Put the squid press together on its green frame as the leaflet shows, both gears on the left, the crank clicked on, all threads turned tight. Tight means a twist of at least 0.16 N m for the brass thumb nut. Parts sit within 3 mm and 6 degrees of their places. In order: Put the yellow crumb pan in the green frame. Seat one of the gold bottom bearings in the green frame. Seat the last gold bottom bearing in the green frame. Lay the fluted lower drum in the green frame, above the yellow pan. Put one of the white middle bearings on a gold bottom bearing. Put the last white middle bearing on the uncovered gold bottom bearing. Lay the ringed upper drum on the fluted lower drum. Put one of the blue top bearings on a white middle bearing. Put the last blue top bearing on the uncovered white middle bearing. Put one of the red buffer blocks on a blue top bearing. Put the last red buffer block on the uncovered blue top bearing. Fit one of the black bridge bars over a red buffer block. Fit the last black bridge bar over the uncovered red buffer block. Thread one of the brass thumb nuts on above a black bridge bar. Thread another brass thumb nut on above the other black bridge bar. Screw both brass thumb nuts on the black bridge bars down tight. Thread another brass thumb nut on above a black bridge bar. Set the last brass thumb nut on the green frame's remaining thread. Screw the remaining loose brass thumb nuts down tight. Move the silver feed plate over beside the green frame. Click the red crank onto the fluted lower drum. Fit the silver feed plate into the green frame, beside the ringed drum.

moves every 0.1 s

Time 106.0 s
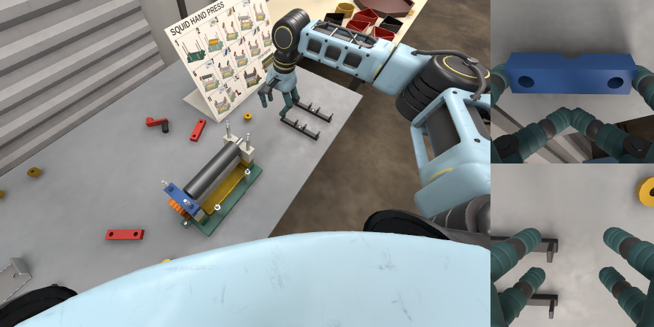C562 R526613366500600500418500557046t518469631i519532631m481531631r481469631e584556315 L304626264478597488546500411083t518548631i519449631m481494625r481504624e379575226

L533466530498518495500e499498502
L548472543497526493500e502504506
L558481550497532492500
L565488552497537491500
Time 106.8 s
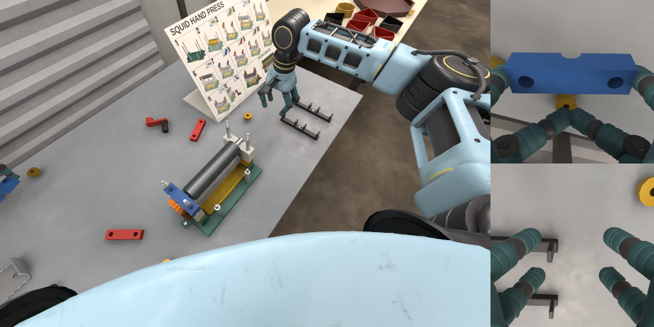C562 R526613366500600500418500557046t518469631i519532631m481531631r481469631e583556314 L339614293487599494476491403083t518548631i519449631m481494625r481504624e379576228

L579499540500549489500e496489511
L581498536501550490500e499495513
L582498533502551490500e501499516
L584497529503552491500e503503517
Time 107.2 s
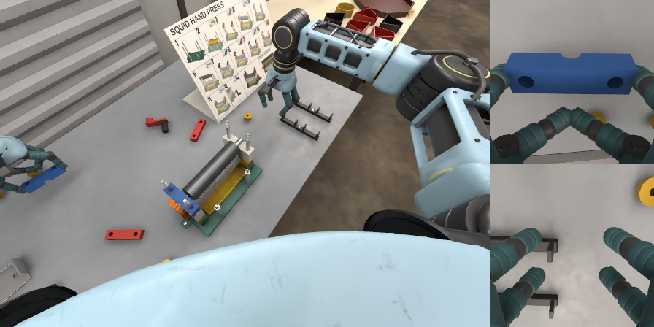C562 R526613366500600500418500557046t518469631i519532631m481531631r481469631e583556314 L361614304493600498434494425083t518548631i519449631m481494625r481504624e378573232

L585496525504552491500e505507520
L586494521505552492500
L586493518506551493500e507507522
L587492514507551493500e508507523
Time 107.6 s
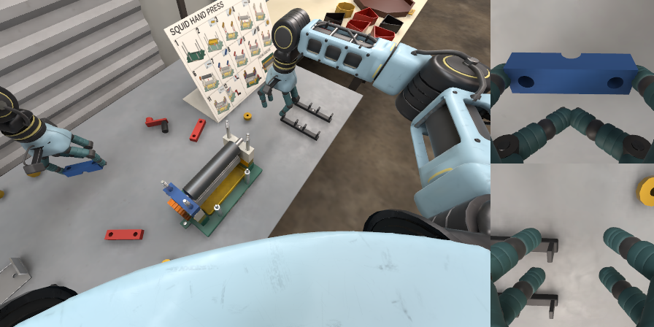C562 R526613366500600500418500557046t518469631i519532631m481531631r481469631e583556314 L392613314503600503402503480083t518548631i519449631m481494625r481504624e380576238

L588492511508550494500
L589492507508548495500
L589492505509546496500
L589492504509544496500e517509534
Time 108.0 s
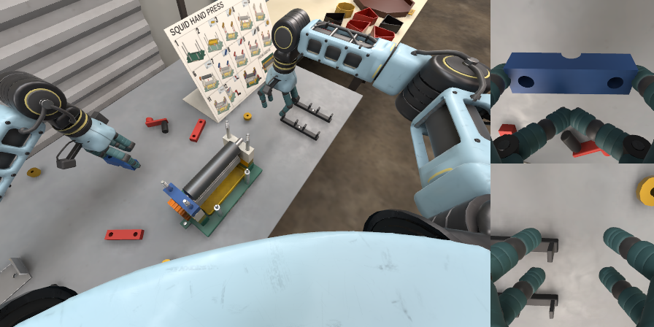C562 R526613366500600500418500557046t518469631i519532631m481531631r481469631e583556314 L420611317511599508406507534083t518548631i519449631m481494625r481504624e384579246

L589493503509542497500e520508537
L588494504509539497500
L586497506509536497500
L577500508508530498500
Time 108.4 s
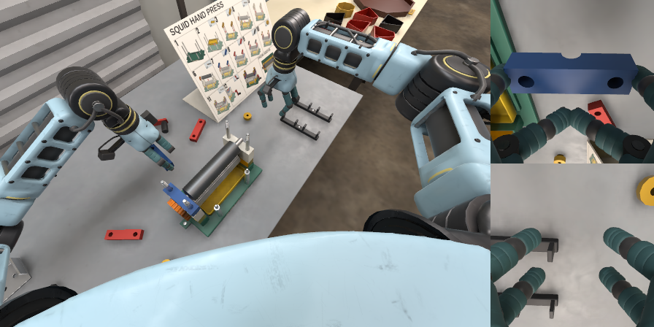C562 R526613366500600500418500557046t518469631i519532631m481531631r481469631e583556314 L447609319517598511430504572083t518548631i519449631m481494625r481504624e391582259

L564502509507523498500
L542502506505515499500
L522500503
hold
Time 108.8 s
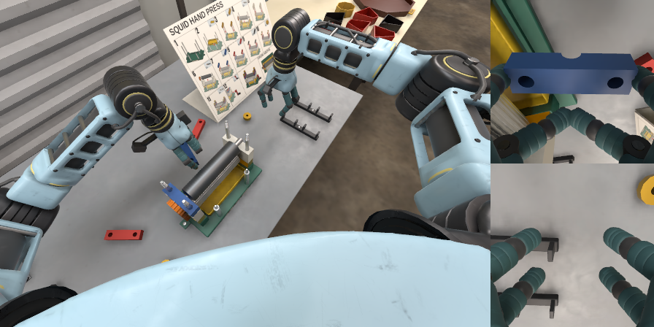C562 R526613366500600499418500557046t518469631i519532631m481531631r481469631e583556314 L463610321520597512447501584083t518548631i519449631m481494625r481504624e399584267

hold
hold
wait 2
L500500499
L499501499
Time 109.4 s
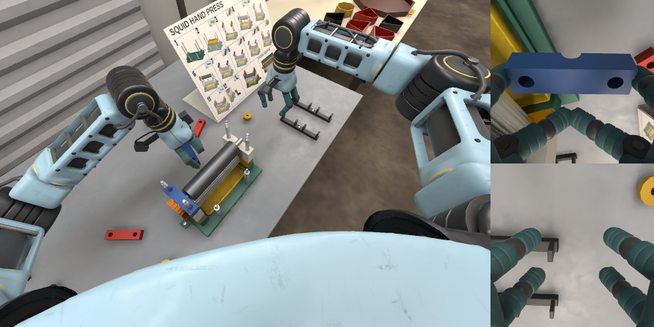C562 R526613366500600499418500557046t518469631i519532631m481531631r481469631e583556314 L464610322521597513447500585083t518548631i519449631m481494625r481504624e399584267

hold
L499500499
hold
hold
R500498499 L500498499
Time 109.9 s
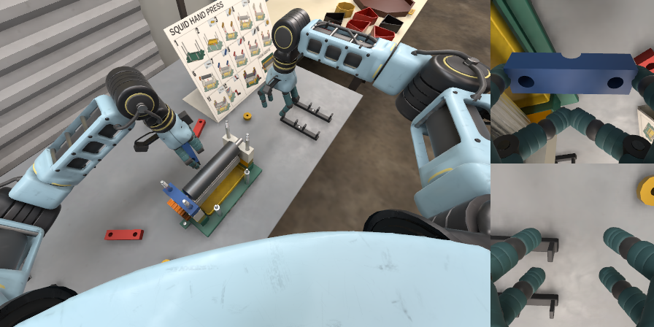C562 R526613366500600500418500557046t518469631i519532631m481531631r481469631e583556314 L464610322521597513447500585083t518548631i519449631m481494625r481504624e399584267

R500493499e498494501 L500493499e501494500
R500486499e498486501 L500486499e501487500
R500477498e498478501 L500478499e501479500
R500470498e498473501 L500471499e501473501
